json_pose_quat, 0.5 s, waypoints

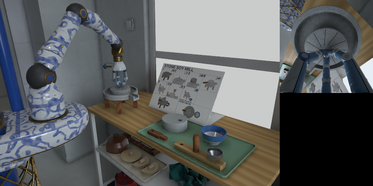R 507 260 158, 0 -1 -100, 95 31 0, 6, tips 0 -11 146, 9 5 146, -9 6 146. Base. Camera 20 -918 521, 45 84 -32, 87 -48 -4
{"arm": {"position": [0.507, 0.260, 0.158], "rotation": [0.001, 0.589, 0.808, -0.003], "gripper": 0.006, "thumb": [0.000, -0.011, 0.146], "index": [0.009, 0.005, 0.146], "middle": [-0.009, 0.006, 0.146]}, "base": [0.000, 0.000, 0.000]}

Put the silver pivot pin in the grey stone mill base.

{"arm": {"position": [0.507, 0.259, 0.156], "gripper": 0.000, "thumb": [0.000, -0.004, 0.143], "index": [0.000, 0.000, 0.141], "middle": [-0.001, -0.001, 0.141]}}
